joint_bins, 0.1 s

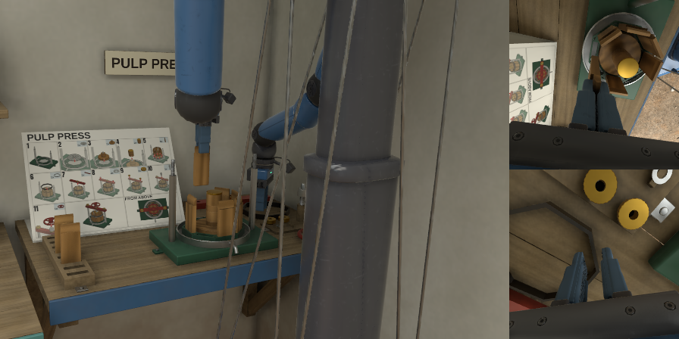R joints 2 19 47 0 -67 -45, 510 -226 784, -1 1 -100, -68 73 1, 22. L joints -29 12 95 0 -108 117, 455 8 991, 0 0 -100, -100 3 0, 7. Torso joints 835. Base. Camera -803 650 1270, 82 -53 -23, -53 -85 5

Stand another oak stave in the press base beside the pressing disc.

128 128 128 128 128 128 59 127 128 127 128 128 129 0 128 128 128 128
